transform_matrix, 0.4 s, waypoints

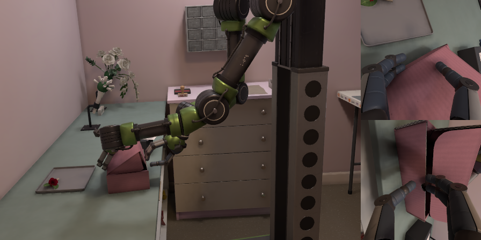R 484 13 73, 86 7 -50, 49 9 86, 18, tips 0 -18 145, 12 17 147, -12 17 147. L 645 1 93, 30 -58 -76, -53 -76 38, 59, tips 0 38 145, 12 -37 147, -12 -39 146. Base. Camera 552 1369 614, -14 -95 -27, -99 15 -5
right matrix: -0.105 0.494 0.863 0.484 0.994 0.087 0.071 0.013 -0.040 0.865 -0.500 0.073; gripper: 0.018; thumb: 0.000 -0.018 0.145; index: 0.012 0.017 0.147; middle: -0.012 0.017 0.147
left matrix: 0.793 -0.530 0.300 0.645 -0.287 -0.760 -0.583 0.001 0.537 0.376 -0.755 0.093; gripper: 0.059; thumb: 0.000 0.038 0.145; index: 0.012 -0.037 0.147; middle: -0.012 -0.039 0.146
base: 0.000 0.000 0.000

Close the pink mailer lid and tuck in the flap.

right matrix: -0.106 0.495 0.862 0.484 0.994 0.088 0.072 0.013 -0.040 0.864 -0.501 0.073; gripper: 0.020; index: 0.012 0.018 0.147; middle: -0.012 0.020 0.147
left matrix: 0.673 -0.664 0.325 0.636 -0.361 -0.679 -0.639 0.001 0.646 0.313 -0.697 0.092; gripper: 0.058; thumb: 0.000 0.039 0.145; middle: -0.012 -0.037 0.146
